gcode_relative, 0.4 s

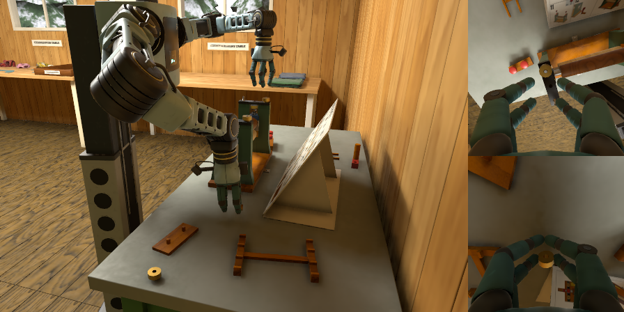R 303 -241 45, 11 2 -99, 2 100 2, 0, tips 19 -10 128, 19 6 126, -19 18 131, -19 -19 131. L 403 259 299, 0 0 -100, -52 -85 0, 32, tips 19 24 131, 19 -24 131, -19 -23 131, -19 24 131. Base. Camera 327 -1010 481, -2 93 -36, 100 2 1

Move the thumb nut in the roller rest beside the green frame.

T1 M100 (thumb) -0.1 6.6 -2.5
T1 M100 (index) 0.0 -10.0 -3.9
T1 M100 (middle) 0.0 -9.6 -4.1
T1 M100 (ring) 0.0 9.7 -4.2
T2 G91 G1 X0.0 Y0.0 Z0.0 A0.0 B0.0 C0.0 S32.5
